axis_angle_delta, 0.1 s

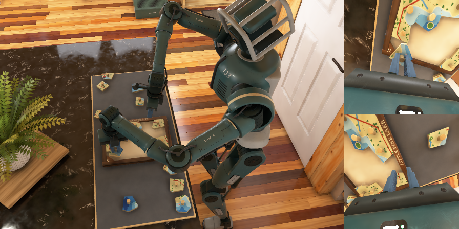R 427 14 78, 16 -2 -99, -4 -100 1, 27. L 562 223 83, -1 0 -100, -96 -27 0, 13. Base. Camera 363 1033 1236, -2 -66 -75, -100 1 2

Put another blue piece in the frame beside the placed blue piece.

right position: 2.5 -5.5 -0.1; rotation: -0.09 -0.92 -0.38 3.9
left position: -1.4 -3.6 -0.1; rotation: 0.00 0.00 1.00 20.8; gripper: 0.0
base: 0.0 0.0 0.0
